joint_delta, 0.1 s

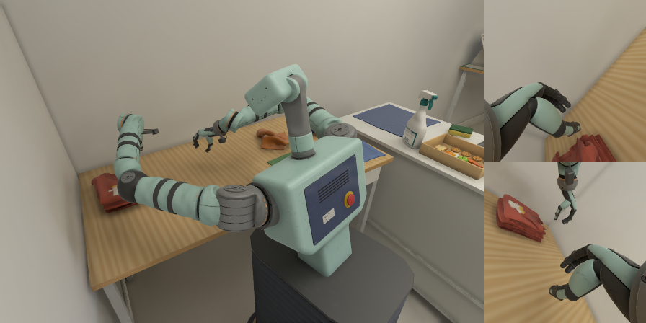R joints 106 48 -77 107 64 -68 89, 602 26 926, 27 15 -95, 84 45 31, 36, tips 12 15 104, 18 64 105, 3 64 106. L joints 93 55 -52 66 88 -66 33, 765 222 953, 20 -6 -98, -94 28 -21, 30, tips 13 -18 105, 18 -61 105, 3 -61 105. Torso joints 129. Base. Camera -300 557 1523, 64 -53 -55, -66 -75 -4

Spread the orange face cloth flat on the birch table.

R500500500501500500500501t501501500i500500500m500500500 L500500500500499500501501t500500500i500500500m500500500 B489445474
